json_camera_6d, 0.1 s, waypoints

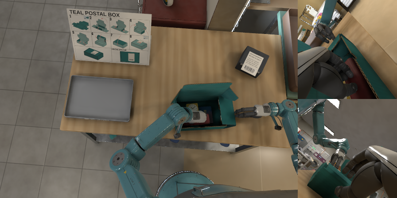R 425 77 1220, -85 21 48, -52 -23 -82, 31, tips 15 24 124, 21 70 125, 4 70 126. L 214 97 1220, -1 15 99, -100 9 -2, 15, tips 16 -33 123, 20 -61 124, 4 -66 125. Base. Camera 1249, 0 -31 -95
{"right": {"position": [0.425, 0.077, 1.220], "rotation": [0.061, 0.950, -0.308, -0.522, -0.233, -0.821], "gripper": 0.031, "thumb": [0.015, 0.024, 0.124], "index": [0.021, 0.070, 0.125], "middle": [0.004, 0.070, 0.126]}, "left": {"position": [0.214, 0.097, 1.220], "rotation": [0.091, 0.984, -0.151, -0.996, 0.089, -0.019], "gripper": 0.015, "thumb": [0.016, -0.033, 0.123], "index": [0.020, -0.061, 0.124], "middle": [0.004, -0.066, 0.125]}, "base": [0.000, 0.000, 0.000]}

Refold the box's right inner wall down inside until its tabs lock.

{"right": {"position": [0.425, 0.077, 1.219], "rotation": [0.063, 0.949, -0.309, -0.520, -0.233, -0.822], "gripper": 0.031, "thumb": [0.015, 0.024, 0.124], "index": [0.021, 0.070, 0.125], "middle": [0.004, 0.070, 0.125]}, "left": {"position": [0.213, 0.099, 1.226], "rotation": [0.090, 0.984, -0.154, -0.996, 0.087, -0.025], "gripper": 0.023, "thumb": [0.015, -0.030, 0.124], "index": [0.021, -0.066, 0.125], "middle": [0.004, -0.066, 0.126]}, "base": [0.000, 0.000, 0.000]}
